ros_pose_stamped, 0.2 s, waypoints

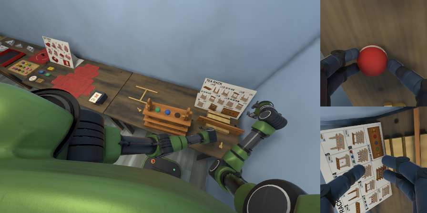R 626 -448 1089, 45 -14 -88, -88 13 -46, 24, tips 0 -21 146, 12 20 147, -12 20 147. L 440 -247 815, -2 1 -100, 91 -41 -2, 37, tips 0 27 145, 12 -28 147, -12 -27 146. Base. Camera 98 19 1720, 48 17 -86, 33 -94 0
right_pose: {position: {x: 0.6263, y: -0.4485, z: 1.0891}, orientation: {x: -0.627, y: 0.740, z: -0.202, w: 0.131}}
right_gripper: {position: 0.0236}
right_thumb: {thumb_x: 0.0000, thumb_y: -0.0208, thumb_z: 0.1455}
right_index: {index_x: 0.0115, index_y: 0.0199, index_z: 0.1467}
right_middle: {middle_x: -0.0115, middle_y: 0.0200, middle_z: 0.1467}
left_pose: {position: {x: 0.4403, y: -0.2466, z: 0.8146}, orientation: {x: -0.839, y: -0.544, z: 0.006, w: 0.009}}
left_gripper: {position: 0.0368}
left_thumb: {thumb_x: 0.0000, thumb_y: 0.0267, thumb_z: 0.1452}
left_index: {index_x: 0.0115, index_y: -0.0279, index_z: 0.1465}
left_middle: {middle_x: -0.0115, middle_y: -0.0266, middle_z: 0.1463}
base: {forward: 0.0000, left: 0.0000, turn_left: 0.000}

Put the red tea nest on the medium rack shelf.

right_pose: {position: {x: 0.6261, y: -0.4484, z: 1.0893}, orientation: {x: -0.627, y: 0.740, z: -0.203, w: 0.130}}
right_gripper: {position: 0.0241}
right_thumb: {thumb_x: 0.0000, thumb_y: -0.0209, thumb_z: 0.1454}
right_index: {index_x: 0.0115, index_y: 0.0203, index_z: 0.1465}
right_middle: {middle_x: -0.0115, middle_y: 0.0204, middle_z: 0.1465}
left_pose: {position: {x: 0.4493, y: -0.2403, z: 0.8266}, orientation: {x: -0.832, y: -0.555, z: 0.004, w: 0.018}}
left_gripper: {position: 0.0221}
left_thumb: {thumb_x: 0.0000, thumb_y: 0.0172, thumb_z: 0.1425}
left_index: {index_x: 0.0115, index_y: -0.0206, index_z: 0.1448}
left_middle: {middle_x: -0.0115, middle_y: -0.0201, middle_z: 0.1447}
base: {forward: 0.0001, left: 0.0002, turn_left: 0.000}
